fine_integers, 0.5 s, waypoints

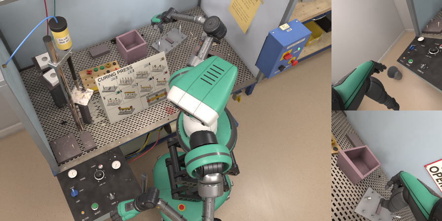R 102 -768 202, -12 -6 -99, 60 -80 -3, 17, tips 15 24 124, 15 69 126, 6 44 74, -10 40 66, -21 39 59. L 410 314 255, 0 0 -100, -100 0 0, 96, tips 15 12 123, 21 -106 124, 4 -106 125, -13 -107 122, -28 -104 102. Base. Camera 366 724 1758, -12 -50 -86, -99 17 4
10209,-76767,20155,29596,9829,-2114,1683,1458,2445,12438,1533,6886,12578,648,4370,7403,-989,3993,6580,-2107,3874,5932,41001,31418,25481,22213,-22214,4,9600,1502,1199,12308,2111,-10567,12423,401,-10621,12530,-1256,-10690,12154,-2816,-10437,10222,0,0,0

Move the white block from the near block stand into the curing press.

14572,-73106,21973,26306,17211,-124,1697,1469,2426,12441,1523,6904,12576,638,4333,7358,-994,4005,6591,-2079,3864,5923,40979,31418,25438,22218,-22215,-1,9600,1502,1199,12308,2111,-10567,12423,401,-10621,12530,-1256,-10690,12154,-2817,-10437,10222,-2,0,0
